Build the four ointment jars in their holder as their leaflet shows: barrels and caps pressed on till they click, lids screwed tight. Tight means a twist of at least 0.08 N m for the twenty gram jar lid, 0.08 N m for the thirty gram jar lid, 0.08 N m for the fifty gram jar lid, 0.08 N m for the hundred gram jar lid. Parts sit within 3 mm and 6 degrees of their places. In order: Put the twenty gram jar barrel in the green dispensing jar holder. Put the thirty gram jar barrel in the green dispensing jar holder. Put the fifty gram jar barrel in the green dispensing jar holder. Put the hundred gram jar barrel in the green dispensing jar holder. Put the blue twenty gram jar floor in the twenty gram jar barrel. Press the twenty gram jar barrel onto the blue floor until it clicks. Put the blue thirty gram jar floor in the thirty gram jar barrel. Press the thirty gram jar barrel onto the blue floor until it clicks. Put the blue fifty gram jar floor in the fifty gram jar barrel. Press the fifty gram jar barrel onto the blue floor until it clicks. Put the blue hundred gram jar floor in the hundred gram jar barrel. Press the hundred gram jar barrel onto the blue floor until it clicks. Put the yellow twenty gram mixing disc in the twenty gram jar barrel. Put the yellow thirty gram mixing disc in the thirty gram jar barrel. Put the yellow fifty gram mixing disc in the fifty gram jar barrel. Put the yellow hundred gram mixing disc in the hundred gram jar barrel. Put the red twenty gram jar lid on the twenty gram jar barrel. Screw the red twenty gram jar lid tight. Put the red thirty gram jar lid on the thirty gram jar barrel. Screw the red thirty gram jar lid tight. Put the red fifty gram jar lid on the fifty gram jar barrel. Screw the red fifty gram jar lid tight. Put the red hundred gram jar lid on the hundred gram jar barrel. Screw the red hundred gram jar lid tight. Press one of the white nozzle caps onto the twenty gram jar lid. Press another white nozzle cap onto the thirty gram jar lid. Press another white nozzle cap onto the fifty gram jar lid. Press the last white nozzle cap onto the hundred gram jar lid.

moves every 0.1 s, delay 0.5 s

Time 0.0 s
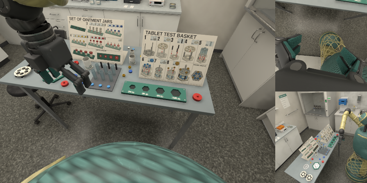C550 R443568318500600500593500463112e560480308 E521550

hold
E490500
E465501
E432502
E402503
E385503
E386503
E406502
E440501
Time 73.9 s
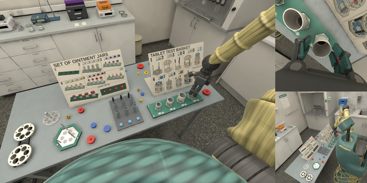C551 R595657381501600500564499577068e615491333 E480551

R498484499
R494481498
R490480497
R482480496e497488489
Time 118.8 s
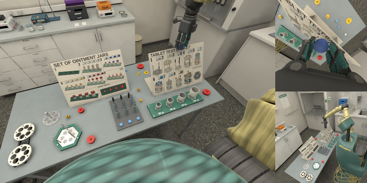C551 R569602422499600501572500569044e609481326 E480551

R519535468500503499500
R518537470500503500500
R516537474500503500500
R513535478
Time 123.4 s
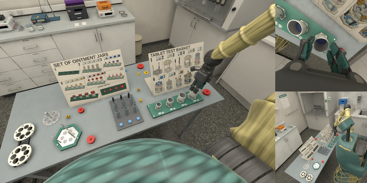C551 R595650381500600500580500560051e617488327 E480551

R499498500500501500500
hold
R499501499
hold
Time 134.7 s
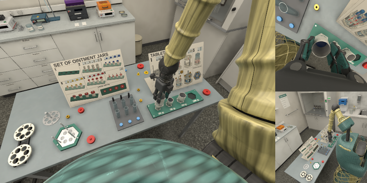C551 R532641357500600500582500558050e553467333 E480551

R500494500
R502491500
R506487502
R513485506
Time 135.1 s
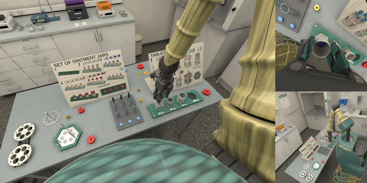C551 R532640357500600500582500558050e554467333 E480551

R521485510
R530488515
R538491518e550505489
R544496521e551509491
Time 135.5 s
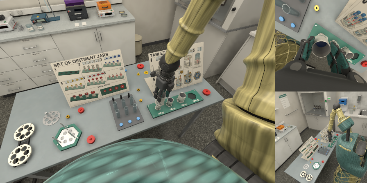C551 R534636358500600500582500558050e560465329 E480551

R547499523
R548502524
R548505523
R547508522e536517497
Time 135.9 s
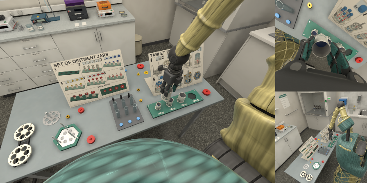C551 R548631365500600500582500558050e580465324 E480551

R546511521
R543516519
R537521516
R529524512
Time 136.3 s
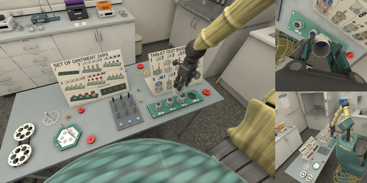C551 R570632375499600500582501558050e600471321 E480551

R521524508e511518513
R513521505e506515513
R508518502e500511512
R503511501e498506508
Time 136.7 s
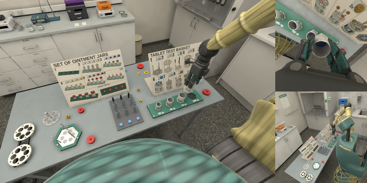C551 R586639382499600500582501558050e613481322 E480551

R500505500e498503505
Re498500503
R500500499
hold
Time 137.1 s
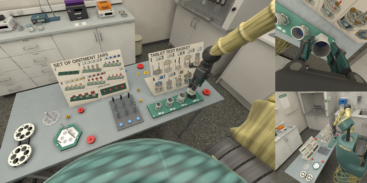C551 R593649384500600500582500558050e617488327 E480551

hold
R501502496
R502504493500499500500
R503506493
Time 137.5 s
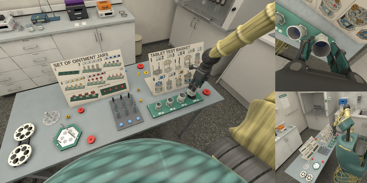C551 R593650385500600500582500558050e617488329 E480551

R504508493
R503510496
R501511499
R499511499
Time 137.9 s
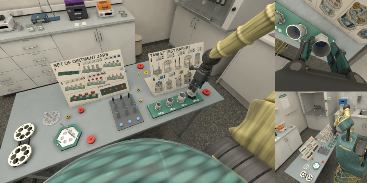C551 R594652383500600500581500558050e617489329 E480551

R499511499
R500512499
R500510499
R500510499
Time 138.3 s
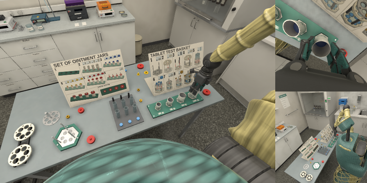C551 R595656382500600500581500558050e616491331 E480551

hold
hold
R500504499
R500498499
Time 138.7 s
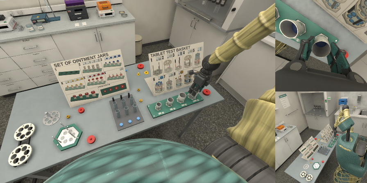C550 R595657382501600501581499559050e615491334 E480551

R500497499
hold
hold
R500499499500500500518
hold
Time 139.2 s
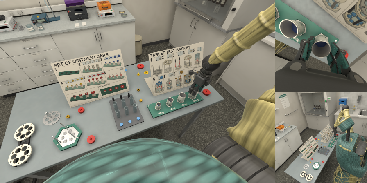C551 R595657381500600501581499559050e614491332 E480551

R500500499
hold
hold
hold
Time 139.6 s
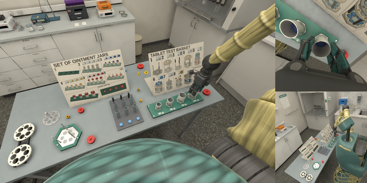C551 R595657381500600501581500559051e615491332 E480551

hold
hold
R499497500
R499493500
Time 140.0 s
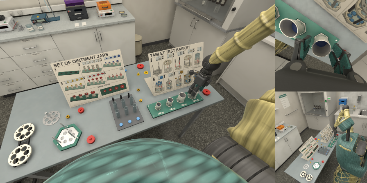C551 R595657381500600500581500559068e615491333 E480551

R498486501
R496479502e506491484
R492472505e506488481
R488466509e503486481
R482463514500499500500e499486484
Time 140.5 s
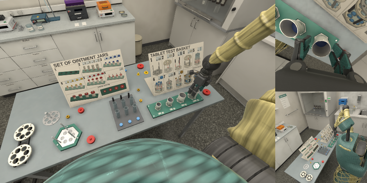C551 R595656381500600500581500558068e615490331 E480551

R476462518500498500497e496488488
R473462521
R471463523499499500494
R469465525499498500500
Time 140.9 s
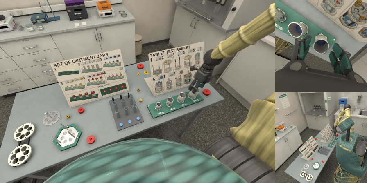C551 R592644384500600501581500559068e617485324 E480551

R467467526500498500493e489495504
R466468527
R466469527500499501492
R465471528500498501500
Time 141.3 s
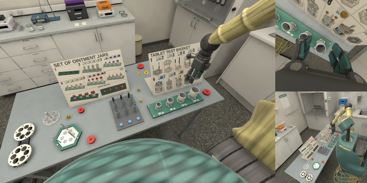C551 R581627393500600500580500560059e613479320 E480551

R464472529500498500493
R463475530500498500500e479500516
R463478531501498500495e479503518
R463483533501498501500
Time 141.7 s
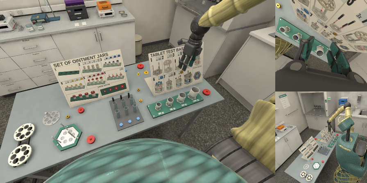C551 R568614403500600500579500562048e607477323 E480551

R461489533500498501497
R460497533
R460505531501499500500
R461514528501498500500
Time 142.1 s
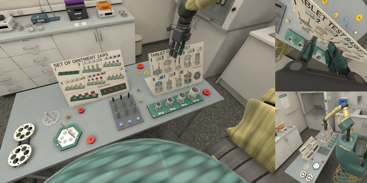C551 R550602418501600500576500565032e597477330 E480551

R463523524501498501500e472521529
R465532519501498501500e474523528
R468538515501498500500e473523526
R471542510
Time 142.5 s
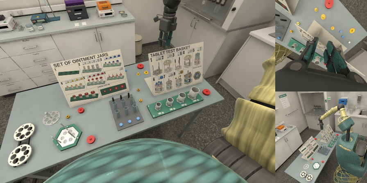C551 R533600433500600499575500566029e583481342 E480551

R472545507501499501500
R475547504501498501500
R477548503501498500500
R479549501
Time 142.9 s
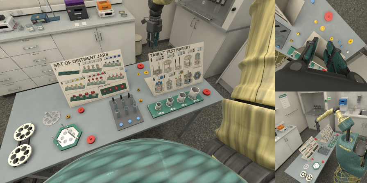C551 R517613442500600499573500569029e569490355 E480551

R481550499501499501500e482529517
R485547497501498501500e486528516
R489544496e486525513
R493536497e488521510
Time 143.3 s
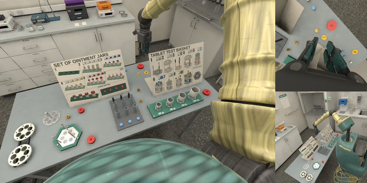C551 R507630444500600499571500570029e558502365 E480551

R496528497e492516507
R499516498e496510505
R500509499
hold
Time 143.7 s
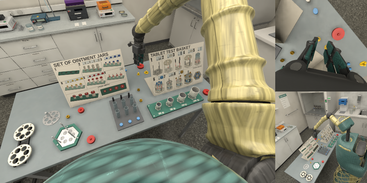C551 R499651444500600500570500572029e550514372 E480551

R500501500500499500500
hold
hold
R500502499
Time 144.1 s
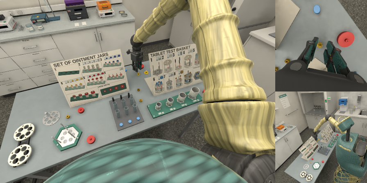C551 R497662443500600500570500572029e547520374 E480551

R500507499
R499511499
R499513499
R500512499
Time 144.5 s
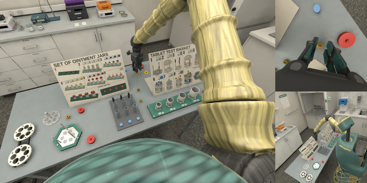C551 R497663443500600500569500572029e547520374 E480551

R500508499
R500503499
hold
hold
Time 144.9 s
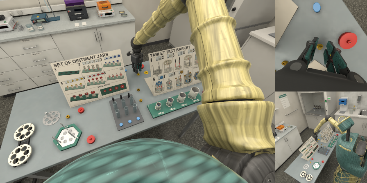C551 R497666443500600500569500572029e546523375 E480551

R499500500500500500471
hold
hold
hold
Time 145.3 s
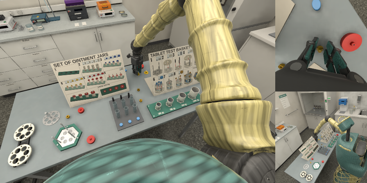C551 R497669443500600500569500572029e546524376 E480551

hold
hold
R500497500
R500493500
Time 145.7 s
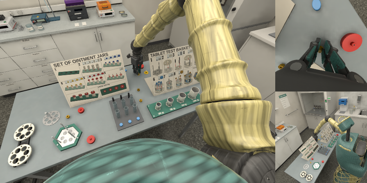C551 R497670443500600500569500572011e546524376 E480551

R500484499500498500500
R499476498500496500500
R498466497500493500500
R497459495500491500500e513475489
R497454491500488500500e516472486
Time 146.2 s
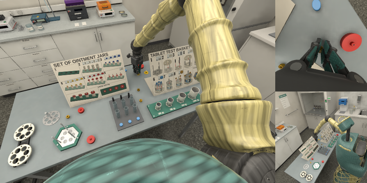C551 R497668443500600500569500572011e546523376 E480551

R498453486500486499500e517471484
R498455479499486499500
R500460473499485500500
R503468466499484500500
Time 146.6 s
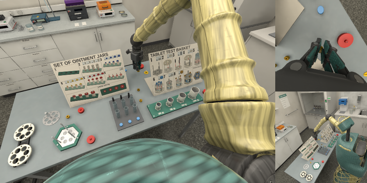C551 R496654442499600501561500579011e550514372 E480551

R506476460499484500500
R509484455499483500500
R511492452499483500500e524481482
R513498451499483500500e523485484
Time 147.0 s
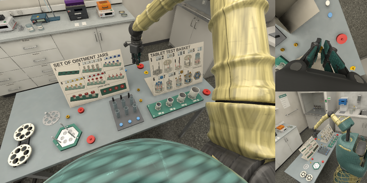C551 R496635433500600501543499590011e558500363 E480551

R515502451499483499500e522488485
R517506452499483499500
R519508453499483500500
R520510453499483500500
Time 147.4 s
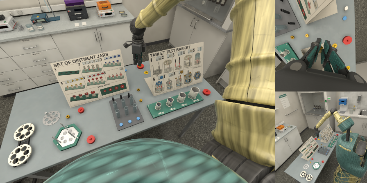C551 R500627414499600501518499598011e567489354 E480551

R520511453500484500500e517493488
R520513454500484500500
R520514456499484500500
R520517457499485499500
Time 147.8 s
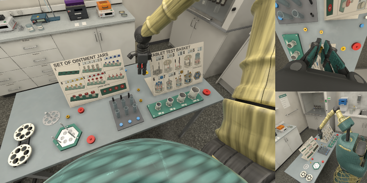C551 R507629393500600500492499600011e577484348 E480551

R519520460500486499500e497497499
R516523465500488500500e491501504
R513524470499490500500
R510522479499492500500
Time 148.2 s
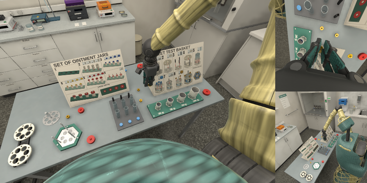C551 R516635373499600501468499595011e582481343 E480551

R506518487500495500500
R503513493500497500500
R501507497
R500503499
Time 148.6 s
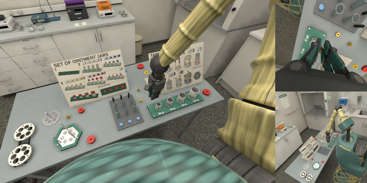C551 R523645357499600500450499587011e577481344 E480551

hold
hold
hold
R502500502
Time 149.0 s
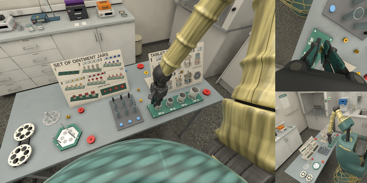C551 R525651353499600500446500584011e571482347 E480551

R505502503
R507505504
R508506504
R505507503
R502508501
